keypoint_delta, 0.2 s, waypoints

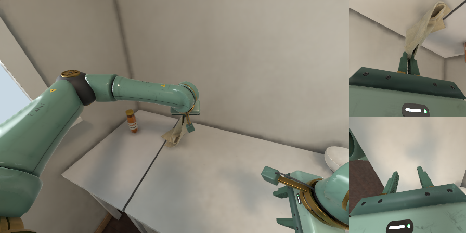R 279 371 106, 9 97 22, 35 -24 90, 50. L 55 314 449, 14 75 65, -99 9 11, 4. Base. Head 22 36. Camera 552, 0 59 81, 100 0 0

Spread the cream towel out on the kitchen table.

R500500500 L503462477513504494504505493 B500500500 E500501
